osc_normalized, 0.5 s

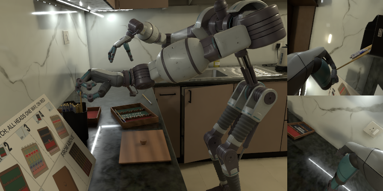R 677 -332 1066, 0 0 -100, 100 0 0, 119, tips 21 -14 152, 30 130 154, 6 130 155. L 903 486 1050, 75 48 -45, -65 46 -60, 0, tips 24 -49 133, 28 -67 135, 9 -55 81. Base. Camera 814 1361 1284, -16 -95 -28, -98 18 -4

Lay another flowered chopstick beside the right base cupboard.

[0.000, 0.000, 0.000, 0.000, 0.000, 0.000, -1.00, 0.000, 0.000, 0.000, 0.000, 0.000, 0.000, 0.000, 0.000, 0.000, -0.012, 0.132, 0.138, 0.003, 0.047, 0.041, 1.00, 0.000, 0.000, 0.000, 0.000, 0.000, 0.000, 0.000, 0.000, 0.000, 0.000, 0.000, 0.000]
